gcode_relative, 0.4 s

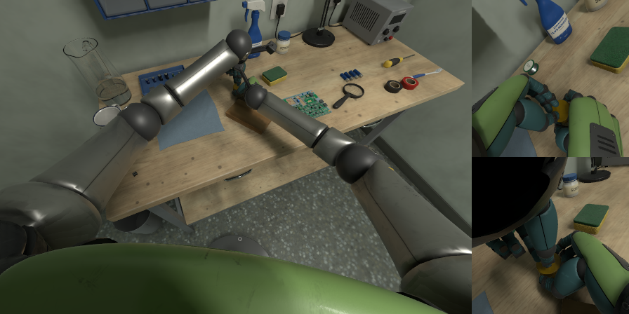R 724 98 20, 37 65 -67, 87 -49 1, 20, tips 15 24 123, 16 72 124, 6 45 63, -10 43 56, -22 42 51. L 721 99 62, 0 -1 -100, -95 -31 0, 4, tips 15 -37 124, 24 -57 126, 6 -54 126, -10 -40 66, -22 -39 60. Camera 115 10 534, 49 8 -87, 16 -99 0

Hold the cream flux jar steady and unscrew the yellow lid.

T1 G91 G1 X0.0 Y0.0 Z0.0 A0.0 B0.0 C0.0 S4.7
T2 G91 G1 X0.7 Y-0.9 Z-2.6 A0.0 B0.0 C-2.9 S27.7
T2 M100 (thumb) 0.3 14.5 0.1
T2 M100 (index) 0.1 -13.5 0.1
T2 M100 (middle) 0.1 -17.2 0.1
